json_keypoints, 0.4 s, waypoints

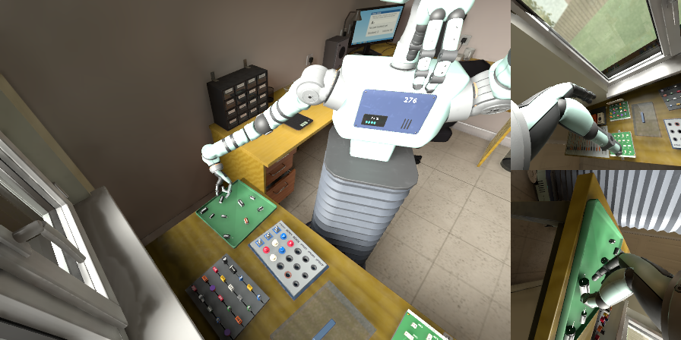R 170 -585 29, 72 -5 -70, -9 98 -16, 17, tips 13 18 105, 13 60 105, 5 36 62. L 398 -79 740, 0 0 -100, -100 0 0, 81, tips 13 10 103, 18 -89 104, 3 -90 105. Base. Camera 777 -187 875, -67 -25 -70, -30 95 -5
{"right": {"points": [83.7, -579.3, 112.9, 171.3, -603.8, 32.4, 168.0, -567.0, 26.3], "thumb": [12.5, 18.2, 104.5], "index": [12.5, 59.9, 105.5], "middle": [5.4, 36.4, 62.1]}, "left": {"points": [398.8, -79.4, 860.0, 348.1, -79.3, 740.2, 448.7, -79.2, 739.8], "thumb": [12.8, 10.3, 103.3], "index": [17.8, -89.0, 104.3], "middle": [3.4, -89.5, 105.3]}, "base": [0.0, 0.0, 0.000]}

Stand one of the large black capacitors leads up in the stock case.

{"right": {"points": [83.5, -572.4, 101.5, 170.7, -597.7, 22.0, 168.4, -571.6, 15.7], "thumb": [12.6, 25.0, 104.6], "index": [13.0, 50.3, 105.6], "middle": [5.4, 36.4, 62.3]}, "left": {"points": [398.9, -79.1, 859.9, 348.4, -79.0, 739.9, 449.0, -78.9, 739.8]}, "base": [0.4, -0.6, 0.000]}
